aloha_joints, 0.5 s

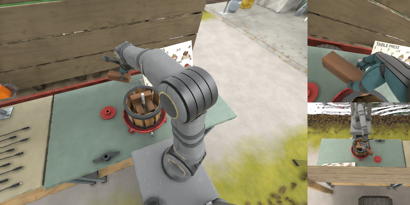R joints -28 8 -15 103 -10 38 59, 521 116 293, 3 36 -93, 85 -51 -17, 29, tips 13 19 104, 19 60 105, 5 60 105. Torso joints 586. Base. Camera 7 135 747, 54 -20 -82, -34 -94 0
[-0.490, 0.140, -0.260, 1.801, -0.176, 0.671, 1.026, 0.36, 0.013, 0.019, 0.104, 0.019, 0.060, 0.105, 0.005, 0.060, 0.105, 0.586, 0.000, 0.000, 0.000]

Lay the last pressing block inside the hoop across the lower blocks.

[-0.477, -0.331, -0.283, 2.051, -0.053, 0.846, 0.584, 0.17, 0.015, 0.044, 0.096, 0.018, 0.046, 0.101, 0.005, 0.046, 0.100, 0.586, 0.000, 0.000, 0.000]
